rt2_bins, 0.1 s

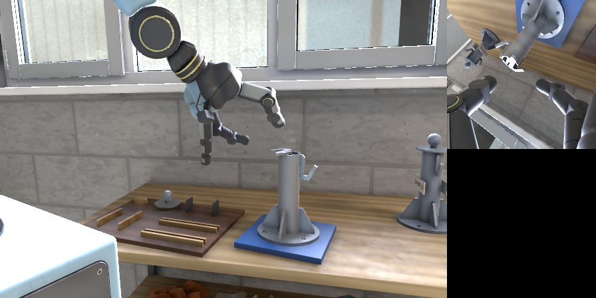R 644 51 248, 69 -27 -67, -9 89 -45, 63, tips 0 -52 176, 30 121 160, 0 34 178, -30 125 157. Camera 28 -321 340, 79 58 -18, 59 -81 -2

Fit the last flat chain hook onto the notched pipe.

0 128 131 127 116 123 130 173 128 131 128 128 128 128 128 128 128 128 128 128
